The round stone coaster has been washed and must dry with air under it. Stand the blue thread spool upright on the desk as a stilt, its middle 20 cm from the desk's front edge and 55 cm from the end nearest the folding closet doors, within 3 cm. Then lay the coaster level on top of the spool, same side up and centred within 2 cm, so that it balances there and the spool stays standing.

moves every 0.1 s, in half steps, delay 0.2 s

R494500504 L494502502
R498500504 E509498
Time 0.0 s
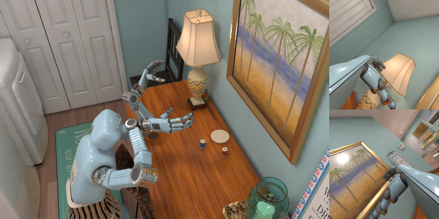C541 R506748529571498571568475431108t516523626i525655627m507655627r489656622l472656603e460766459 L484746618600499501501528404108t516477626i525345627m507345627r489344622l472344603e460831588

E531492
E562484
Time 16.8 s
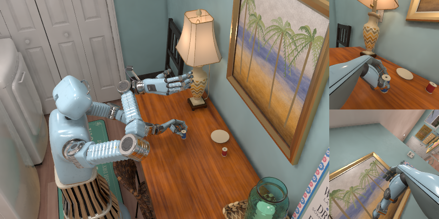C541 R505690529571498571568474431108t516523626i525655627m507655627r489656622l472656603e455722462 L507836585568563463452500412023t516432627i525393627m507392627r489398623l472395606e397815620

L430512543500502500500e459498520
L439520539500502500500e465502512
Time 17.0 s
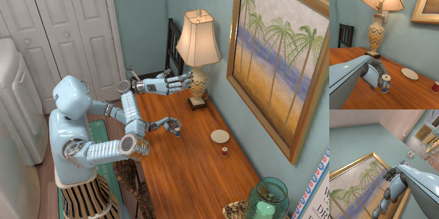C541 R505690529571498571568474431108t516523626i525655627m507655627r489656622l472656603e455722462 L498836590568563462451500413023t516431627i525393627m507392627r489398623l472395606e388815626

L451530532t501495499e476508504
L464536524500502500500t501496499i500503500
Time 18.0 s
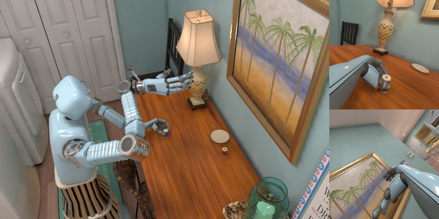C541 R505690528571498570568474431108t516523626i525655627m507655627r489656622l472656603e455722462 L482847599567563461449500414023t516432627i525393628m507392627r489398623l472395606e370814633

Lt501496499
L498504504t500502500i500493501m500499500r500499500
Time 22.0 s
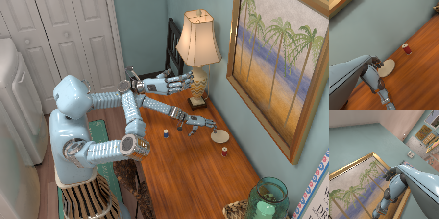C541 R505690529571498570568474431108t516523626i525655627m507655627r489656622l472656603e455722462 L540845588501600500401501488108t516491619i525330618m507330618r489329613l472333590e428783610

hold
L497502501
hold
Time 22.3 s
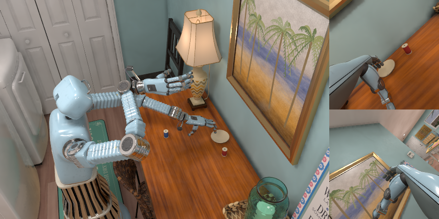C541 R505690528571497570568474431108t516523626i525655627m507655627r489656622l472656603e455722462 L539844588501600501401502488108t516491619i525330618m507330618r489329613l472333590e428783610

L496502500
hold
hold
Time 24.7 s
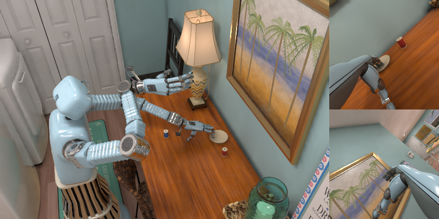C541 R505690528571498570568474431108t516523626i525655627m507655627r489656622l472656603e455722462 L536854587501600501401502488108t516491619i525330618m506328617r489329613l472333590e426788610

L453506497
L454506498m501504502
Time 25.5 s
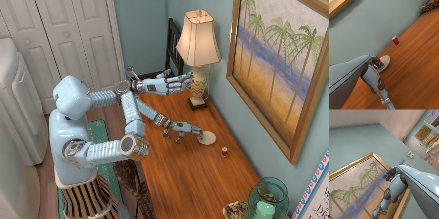C541 R505690528571497570568474431108t516523626i525655627m507655627r489656622l472656603e455722462 L517854585502600501401502488108t516491619i525330618m507330618r489329613l472333590e414789625

L465508498m499503502
L473506500
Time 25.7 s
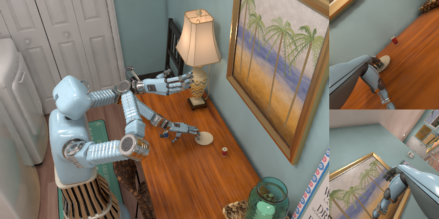C541 R505690528571497570568474431108t516523626i525655627m507655627r489656622l472656603e455722462 L513854585502600501401502488108t516491619i525330618m507330618r489329613l472333590e412790627

L486496502
L496484505m500503501
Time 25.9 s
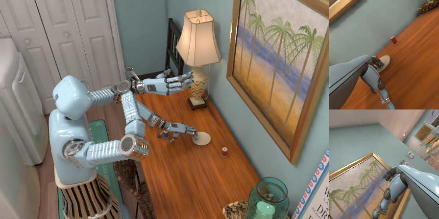C541 R505690528571497570568474431108t516523626i525655627m507655627r489656622l472656603e455722462 L509854584502600501401502488108t516491619i525330618m507330618r489329613l472333590e410790629

L513470504499500502500m500501500
L531466504m500498499
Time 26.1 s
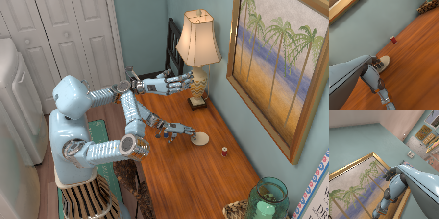C541 R505690528571498570568474431108t516523626i525655627m507655627r489656622l472656603e455722462 L507854584501600500401501488108t516491619i525330618m506331619r489329613l472333590e409790630

L553474506m500497499e559478453
L569486509501500498500m500498499e568482440
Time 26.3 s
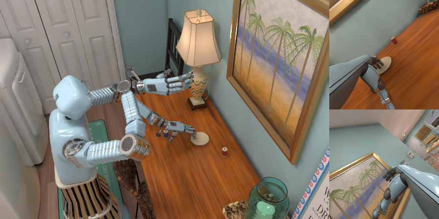C541 R505690529571498570568474431108t516523626i525655627m507655627r489656622l472656603e455722462 L509850585500600500401500488108t516491619i525330618m506333619r489329613l472333590e409788630

L573494509m500499499
L567496508499500497500
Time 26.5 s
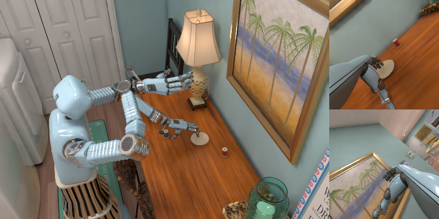C541 R505690529571498570568474431108t516523626i525655627m507655627r489656622l472656603e455722462 L515847585500600500401500488108t516491619i525330618m506331619r489329613l472333590e413785628

L556496509
L545498509
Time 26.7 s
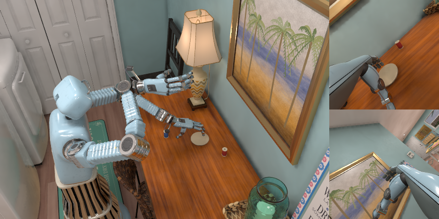C541 R505690528571498570568474431108t516523626i525655627m507655627r489656622l472656603e455722462 L523846586500600501401500488108t516491619i525330618m506330618r489329613l472333590e418784623

L535500506
L525502503
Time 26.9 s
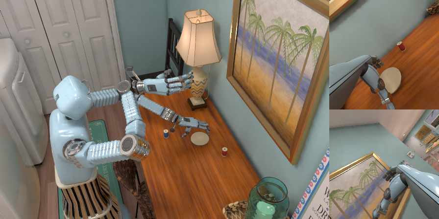C541 R505690528571498570568474431108t516523626i525655627m507655627r489656622l472656603e455722462 L530846587501600500401501488108t516491619i525330618m506330618r489329613l472333590e422784619

L513500502
hold
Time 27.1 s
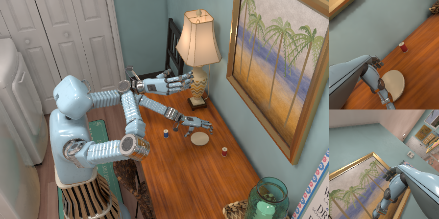C541 R505690529571498570568474431108t516523626i525655627m507655627r489656622l472656603e455722462 L533845587501600500401501488108t516491619i525330618m506330618r489329613l472333590e425783615

hold
hold
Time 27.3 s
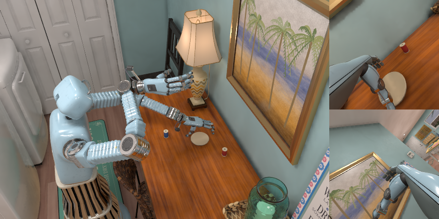C541 R505690528571498570568474431108t516523626i525655627m507655627r489656622l472656603e455722462 L536845587501600500401501488108t516491619i525330618m506330618r489329613l472333590e426783613

L498514504t500495502i500506504m500506504r500506504l500505506
L498526504t500490506i500512508m500512508r500512508l500509510
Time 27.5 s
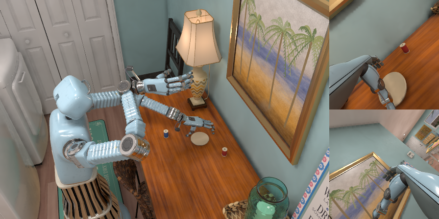C541 R505690528571498570568474431108t516523626i525655627m507655627r489656622l472656603e455722462 L536845587501600500401501488108t516491619i525330618m506330618r489329613l472333590e426783613

L498530504t500488507i500511508m500512508r500512508l500509510
L499526506501500498500i500500501m500501501r500506503l500504504
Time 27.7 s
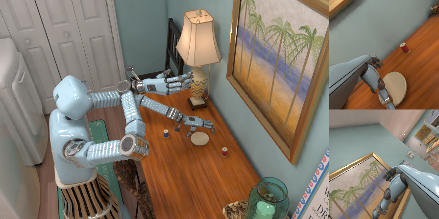C541 R505690528571497570568474431108t516523626i525655627m507655627r489656622l472656603e455722462 L536845587501600500401501488108t516491619i525330618m506330618r489329613l472333591e426784613

L498522504t500498501i500502501m500501500r500505502l501504504
L497518501t500502500i500506502m500505502r500504501
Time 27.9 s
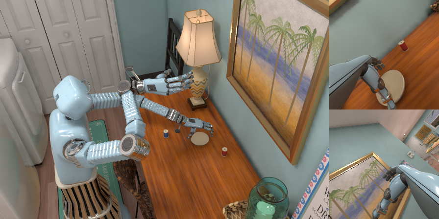C541 R505690528571498570568474431108t516523626i525655627m507655627r489656622l472656603e455722462 L536849588501600500401501488108t516481625i525340625m506341625r489340620l472341600e426786612

L497512501t500499500i500506503m500505503l500501501
L496508503t500498500i500503501m500504502
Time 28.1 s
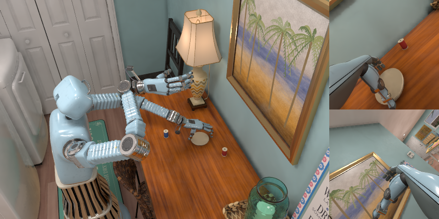C541 R505690529571498570568474431108t516523626i525655627m507655627r489656622l472656603e455722462 L536852588502600501401502488108t516479626i525339625m506340624r489342621l472344603e426787611

L496506503t500502499i500503501m501500500r500505500l500503502
L499506502t500495501i500506502m500503501r500500501l499500500
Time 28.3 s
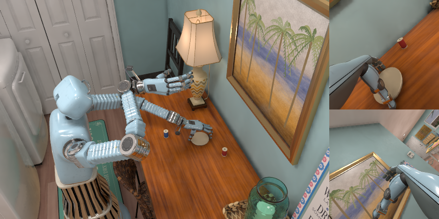C541 R505690528571498570568474431108t516523626i525655627m507655627r489656622l472656603e455722462 L536853588502600501401502488108t516477627i525345627m506344627r489345622l472345603e426788610

L499508502t500499500i500499500m500501500r500498500l500499499
L497510501i500498499l500499499
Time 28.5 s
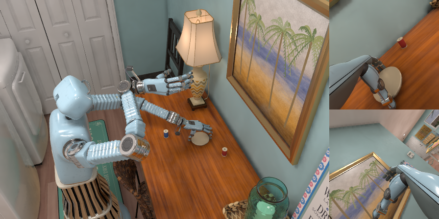C541 R505690528571498570568474431108t516523626i525655627m507655627r489656622l472656603e455722462 L536854588502600501401502488108t516477626i525346627m506345627r489345622l472345604e426788610

Ll500499500
hold
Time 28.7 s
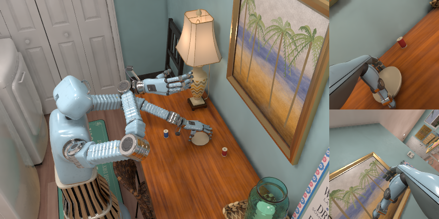C541 R505690528571498570568474431108t516523626i525655627m507655627r489656622l472656603e455722462 L536854588502600501401502488108t516476627i525348628m507346628r489346623l472346604e426788609

hold
Lt500499500i500506501m500510502
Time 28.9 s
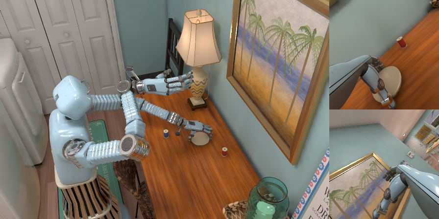C541 R505690528571497570568474431108t516523626i525655627m507655627r489656622l472656603e455722462 L536854588502600501401502488108t516476626i525346627m506346627r489345622l472345604e426788609

Li502510503m501510502l500499499
Li504510503m502510502
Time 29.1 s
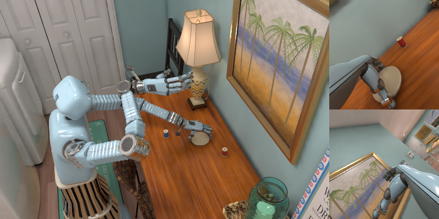C541 R505690528571498570568474431108t516523626i525655627m507655627r489656622l472656603e455722462 L536854588501600501401502488108t516476626i525346627m506346627r489345622l472346604e426788609

Li504510503m504510502
Li503510503m504510502
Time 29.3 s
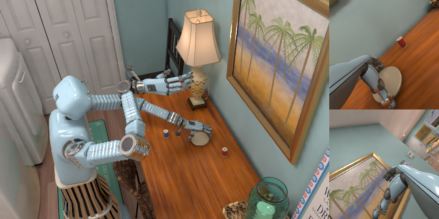C541 R505690528571498570568474431108t516523626i525655627m507655627r489656622l472656603e455722462 L536854588502600501401502488108t516476626i526350628m507349628r489345622l472346605e426788609

Li503510503m504510502
Li503510502m502510501
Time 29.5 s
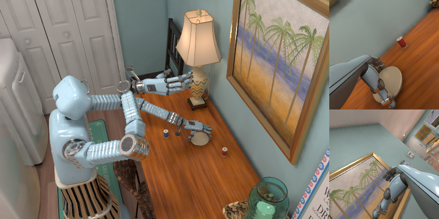C541 R505690528571497570568474431108t516523626i525655627m507655627r489656622l472656603e455722462 L536854588502600501401502488108t516476626i529352629m509350628r489345622l472346605e426788609

Li503510502
Li502510502m499510501
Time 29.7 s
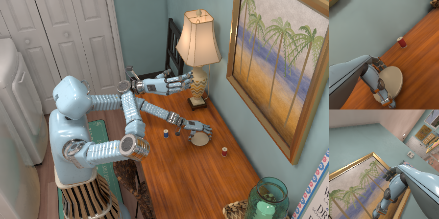C541 R505690528571497570568474431108t516523626i525655627m507655627r489656622l472656603e455722462 L536854588502600501401502488108t517476626i531353629m511351628r489345622l472346605e426789609

L497508501
hold
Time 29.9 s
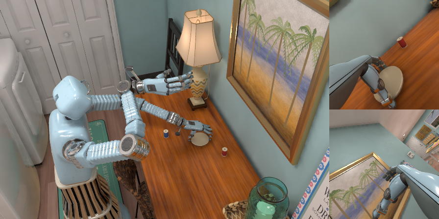C541 R505690528571498570568474431108t516523626i525655627m507655627r489656622l472656603e455722462 L536854588502600501401502488108t517476626i534354629m513351628r489345622l472346605e426789609

hold
L497498501
L497486501
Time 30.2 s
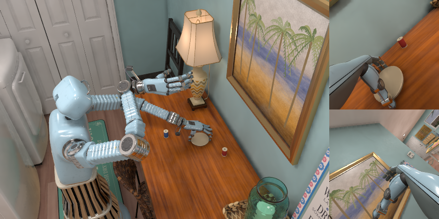C541 R505690528571498570568474431108t516523626i525655627m507655627r489656622l472656603e455722462 L537854588502600501401502488107t517476626i535354629m513351628r489345622l472346605e426789609

L497468501e518472486
L496450503e518464491
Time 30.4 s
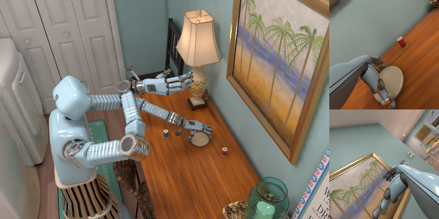C541 R505690528571498570568474431108t516523626i525655627m507655627r489656622l472656603e455722462 L536854588502600501401502488107t517476626i535354629m513351628r489345622l472346605e426788609

L495434502e517462493
L488428501e515460496
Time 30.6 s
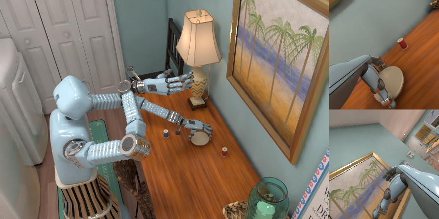C541 R506690529571498570568474431108t516523626i525655627m507655627r489656622l472656603e455722462 L537851588502600500401502488107t517476626i536354629m513351628r489345622l472346605e426786611

L471434506e503462512
L450448511e489470526
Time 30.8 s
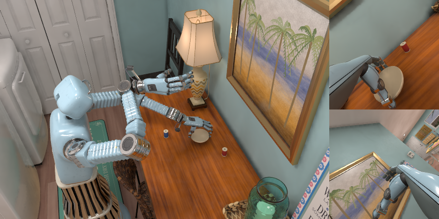C541 R505690529571498571568474431108t516523626i525655627m507655627r489656622l472656603e455722461 L536844588502600501401502488107t517476626i536354629m513351628r489345622l472346605e426782614

L434472517e480482532
L425494521e475492532
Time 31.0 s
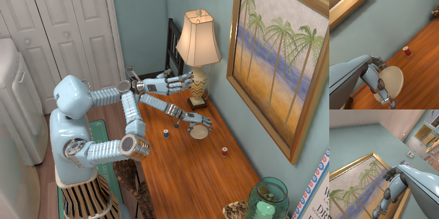C541 R505690528571497570568474431108t516523626i525655627m507655627r489656622l472656603e455722461 L534836588502600501401502488107t517476626i536354629m513351628r489345622l472346605e424778619

L421506521e473498529
L421506521e472498526
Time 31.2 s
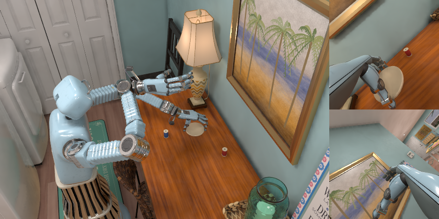C541 R505690528571497570568474431108t516523626i525655627m507655627r489656622l472656603e455722461 L529833589503600501401503488107t517476626i536354629m513351628r489345622l472346605e419776626

L421506519e473496523
L420506519e474496521
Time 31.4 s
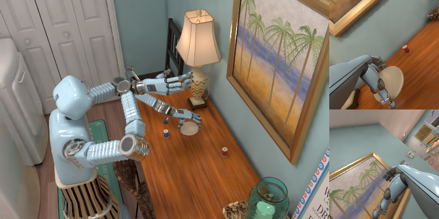C541 R505690529571498571568474431108t516523626i525655627m507655627r489656622l472656603e455722462 L518833591503600501401503488107t517476626i536354629m513351628r489345622l472346605e413776632

L418506518e473496518
L421506517e474496516
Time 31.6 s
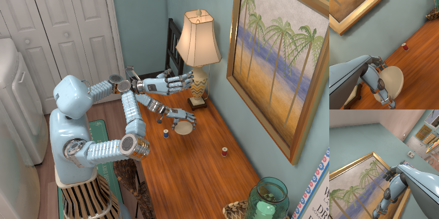C541 R505690529571498571568474431108t516523626i525655627m507655627r489656622l472656603e455722462 L512833593503600501401503488107t517476626i536354629m513351628r489345622l472346605e406776637

L428506516e481496511
L437512516e488496507
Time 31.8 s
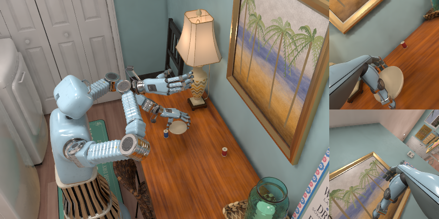C541 R505690529571498571568474431108t516523626i525655627m507655627r489656622l472656603e455722461 L501833595503600501401503488107t517476626i536354629m513351628r489345622l472346605e399775641

L450516516e495504502
L462520515e504510497
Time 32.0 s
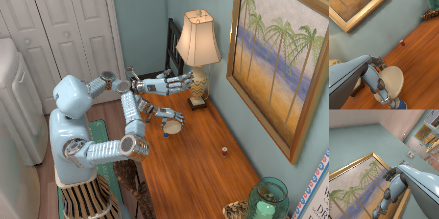C541 R505690528571497570568474431108t516523626i525655627m507655627r489656622l472656603e455722461 L492833596503600501401503488107t517476626i536354629m513351628r489345622l472346605e393774645

L477524511e518514491
L490524506
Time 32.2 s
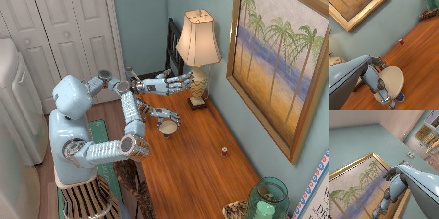C541 R505690528571497570568474431108t516523626i525655627m507655627r489656622l472656603e455722461 L487835598503600501401503488107t517476626i536354629m513351628r489345622l472346605e389773647

L497514501
hold
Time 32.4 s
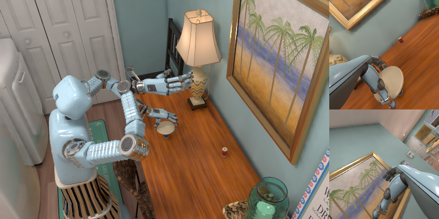C541 R505690529571498570568474431108t516523626i525655627m507655627r489656622l472656603e455722462 L484837599502600501401502488107t517476626i536354629m513351628r489345622l472346605e386774647

hold
hold
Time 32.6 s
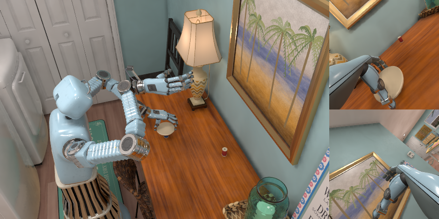C541 R505690529571498570568474431108t516523626i525655627m507655627r489656622l472656603e455722462 L484839599502600500401502488107t517476626i536354629m513351628r489345622l472346605e386775647

L498508504
L498516504
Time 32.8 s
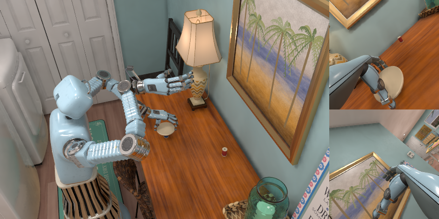C541 R505690529571498570568474431108t516523626i525655627m507655627r489656622l472656603e455722461 L484839598502600501401502488107t517476626i536354629m513351628r489345622l472346605e386775647

L498518504
L500514504
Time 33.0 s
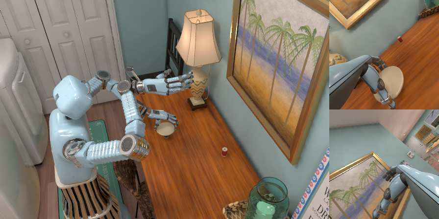C541 R505690528571497570568474431108t516523626i525655627m507655627r489656622l472656603e455722461 L484839598502600501401502488107t517476626i536354629m513351628r489345622l472346605e386775647

L500510504
L499506502
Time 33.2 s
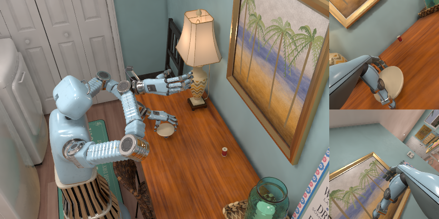C541 R505690528571497570568474431108t516523626i525655627m507655627r489656622l472656603e455722462 L483840598502600501401502488107t517476626i536354629m513351628r489345622l472346605e386776647

L499504502
hold
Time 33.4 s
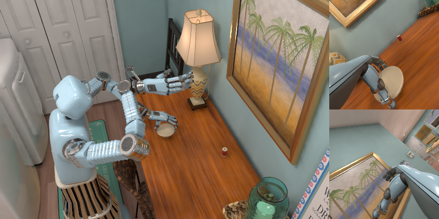C541 R505690529571498570568474431108t516523626i525655627m507655627r489656622l472656603e455722462 L484842599502600501401502488107t517476626i536354629m513351628r489345622l472346605e386777647

hold
hold
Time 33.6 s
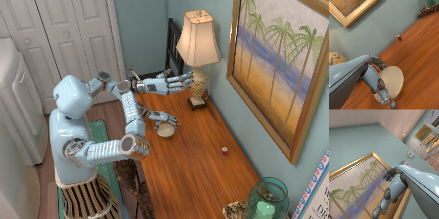C541 R505690529571498570568474431108t516523626i525655627m507655627r489656622l472656603e455722461 L484842599502600501401502488107t517476626i536354629m513351628r489345622l472346605e387777647

Li500507502m499507501l500499499
L498502504t500499500i500502500m500502500
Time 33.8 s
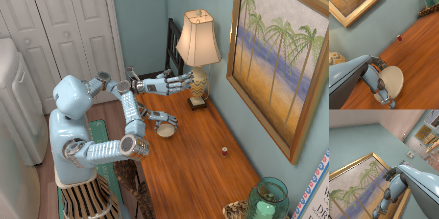C541 R505690528571497570568474431108t516523626i525655627m507655627r489656622l472656603e455722461 L484842599502600501401502488107t517476626i536354629m513351628r489345622l472346605e387777647

Lt500501500i500499500m500499500r500499500l500499499
L499500502t500502499i500497500m500497500r500496499l499497498
